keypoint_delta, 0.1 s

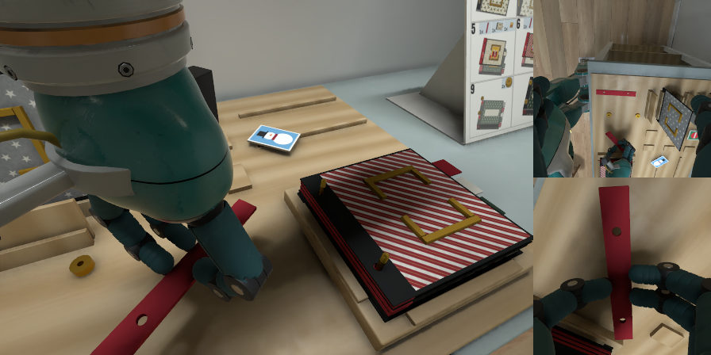R -58 178 97, -1 100 0, -85 -1 52, 14, tips 0 -17 130, 12 13 131, -12 13 131. L -385 -110 -44, 0 100 1, -38 -1 93, 126, tips 0 75 145, 12 -74 147, -12 -74 147. Base. Head -22 42. Camera 244, 0 67 74, 100 0 0

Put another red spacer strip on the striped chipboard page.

R546487515491500512509500485t500504498i500497498m500496498 L500500500 B500500500 E500500
